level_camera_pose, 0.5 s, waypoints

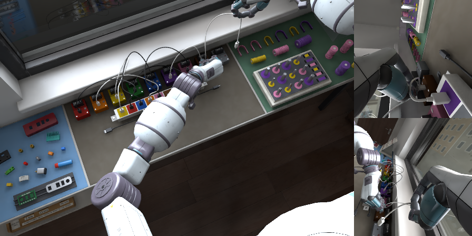R 224 1025 802, -34 94 -3, -94 -34 -6, 0, tips 23 49 134, 28 64 136, 9 56 78. L 114 1230 732, -15 63 76, -96 11 -27, 0, tips 17 -47 153, 25 -67 156, 9 -55 81. Base. Camera 1299, 0 93 37, 100 0 0
R556756450466594497406466494000t500500500i500500500m500500500 L528807433485563576404511473000t500500500i500500500m500500500 B500500500

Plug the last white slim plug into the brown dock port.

R556756451t503512493i503489493m500500501 L529808433485564575404510472000t504502499i500499499m500501505
